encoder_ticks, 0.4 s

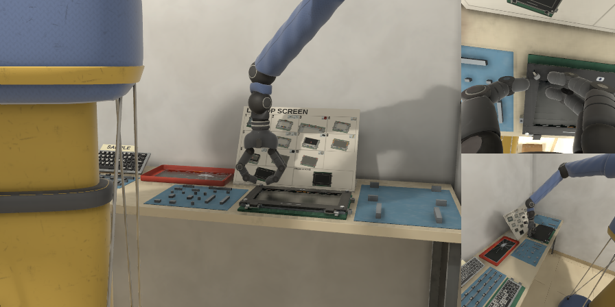R joints 82 66 -121 96 -54 -8 -132, 604 -582 28, -3 -3 -100, -33 -94 3, 29, tips 0 -27 158, 15 25 160, -15 25 160. Torso joints 916. Base. Camera -1107 -268 442, 98 -12 -18, -12 -99 0
2980,2801,670,3146,1433,1953,552,29,0,-27,158,15,25,160,-15,25,160,916,0,0,2048

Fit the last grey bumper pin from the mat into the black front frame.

2967,2774,699,3125,1367,1954,778,30,0,-27,158,15,25,160,-15,25,160,916,0,0,2048
